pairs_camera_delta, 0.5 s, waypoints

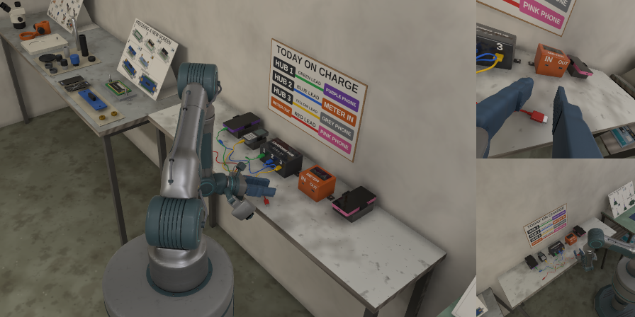R 114 114 1717, 91 15 38, 27 48 -83, 40. Base. Camera 2024, 1 -80 -59

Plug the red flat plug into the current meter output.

position x=-11 y=+0 z=+3 rotation rx=-0.2 ry=+26.5 rz=+19.6
